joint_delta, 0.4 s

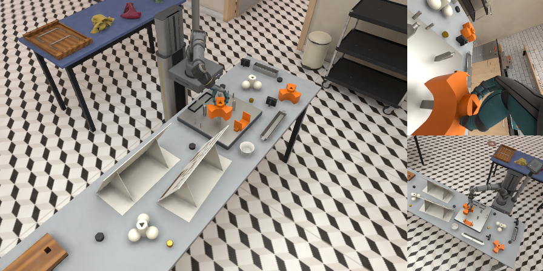R joints 39 31 -13 66 50 70 -117, 504 -319 201, 32 -29 -90, 69 73 1, 39, tips 12 14 104, 19 65 105, 5 65 105. Torso joints 469. Base. Camera 1196 -1345 1334, -41 52 -75, 78 62 1

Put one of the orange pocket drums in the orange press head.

R501504508550512460459485t502525494i499487498m500487496 B500500500
